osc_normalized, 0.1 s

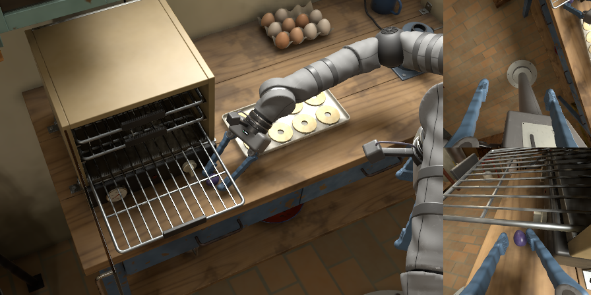R 681 -74 21, 47 62 -63, 80 -60 0, 40. L 308 144 364, 0 0 -100, 0 -100 0, 124. Camera 525 686 1173, 11 -59 -80, -98 -20 1

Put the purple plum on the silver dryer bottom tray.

[0.000, 0.000, 0.000, 0.000, 0.000, 0.000, 0.35, 0.000, 0.000, 0.000, 0.000, 0.000, 0.000, -1.00]
